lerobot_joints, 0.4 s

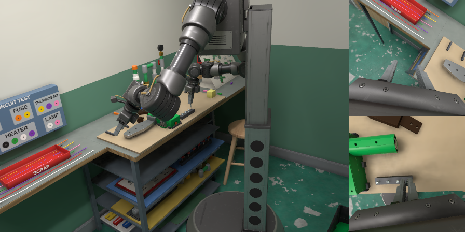R joints -24 -1 11 116 -18 -80 22, 290 -305 84, 20 -5 -98, -24 -97 0, 8. L joints 21 48 -53 114 -32 -63 94, 479 289 187, 57 1 -82, 0 -100 0, 50. Torso joints 945. Base. Camera -134 1411 797, 27 -87 -41, -96 -26 -8
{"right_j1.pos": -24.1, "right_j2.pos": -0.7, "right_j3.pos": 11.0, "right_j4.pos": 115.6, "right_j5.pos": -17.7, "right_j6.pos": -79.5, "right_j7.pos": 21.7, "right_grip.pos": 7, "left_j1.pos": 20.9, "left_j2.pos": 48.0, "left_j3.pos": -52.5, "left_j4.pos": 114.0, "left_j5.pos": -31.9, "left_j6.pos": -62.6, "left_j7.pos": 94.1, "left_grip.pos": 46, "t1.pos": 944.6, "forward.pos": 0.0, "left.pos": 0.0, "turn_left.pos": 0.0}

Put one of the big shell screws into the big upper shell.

{"right_j1.pos": -12.3, "right_j2.pos": -1.3, "right_j3.pos": 9.6, "right_j4.pos": 113.8, "right_j5.pos": -18.5, "right_j6.pos": -89.7, "right_j7.pos": 22.9, "right_grip.pos": 0, "left_j1.pos": 21.0, "left_j2.pos": 47.9, "left_j3.pos": -52.5, "left_j4.pos": 113.9, "left_j5.pos": -32.2, "left_j6.pos": -62.7, "left_j7.pos": 94.2, "left_grip.pos": 46, "t1.pos": 944.5, "forward.pos": 0.1, "left.pos": 0.0, "turn_left.pos": 0.0}
